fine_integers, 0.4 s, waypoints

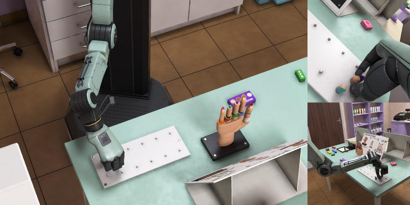R 675 120 32, 0 0 -100, 71 70 0, 8, tips 19 37 149, 21 75 150, 8 52 90, -13 48 79. Base. Camera 1562 367 1562, -60 -8 -79, -14 99 1
67529,11980,3180,-12084,-28987,-14,779,1944,3686,14852,2072,7544,15016,835,5206,8965,-1335,4824,7939,0,0,0

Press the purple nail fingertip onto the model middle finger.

67532,11976,3191,-12085,-28988,-15,0,1950,4183,14816,2153,6921,15021,831,5202,8970,-1338,4816,7864,1,0,0
